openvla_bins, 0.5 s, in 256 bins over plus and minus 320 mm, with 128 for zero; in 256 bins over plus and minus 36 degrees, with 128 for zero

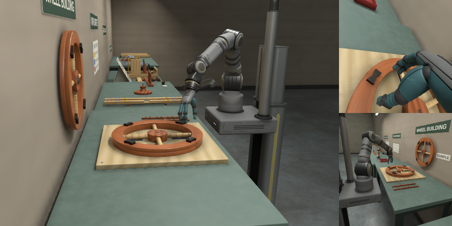R 80 22 1228, 12 98 14, -59 19 -78, 60, tips 13 3 104, 18 75 106, 3 76 105. Base. Camera 463, 1 -97 -26

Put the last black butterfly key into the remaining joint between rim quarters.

126 95 151 128 128 128 191 128 128 128 128 128 128 128 128 128 128 128 128
